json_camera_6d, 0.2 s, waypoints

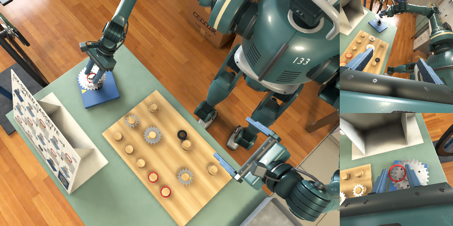R -305 -143 1008, -53 65 54, -66 -72 23, 42. L 164 67 651, -50 -49 72, 67 -74 -5, 110. Base. Camera 1084, 2 -32 -95
{"right": {"position": [-0.305, -0.143, 1.008], "rotation": [-0.538, 0.236, -0.809, -0.656, -0.720, 0.227], "gripper": 0.042}, "left": {"position": [0.164, 0.067, 0.651], "rotation": [-0.557, -0.455, -0.695, 0.667, -0.744, -0.047], "gripper": 0.110}, "base": [0.000, 0.000, 0.000]}

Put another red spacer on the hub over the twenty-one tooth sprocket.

{"right": {"position": [-0.321, -0.165, 1.030], "rotation": [-0.550, 0.228, -0.803, -0.636, -0.739, 0.225], "gripper": 0.031}, "left": {"position": [0.163, 0.068, 0.651], "rotation": [-0.557, -0.455, -0.695, 0.667, -0.744, -0.047], "gripper": 0.110}, "base": [-0.001, 0.000, 0.000]}
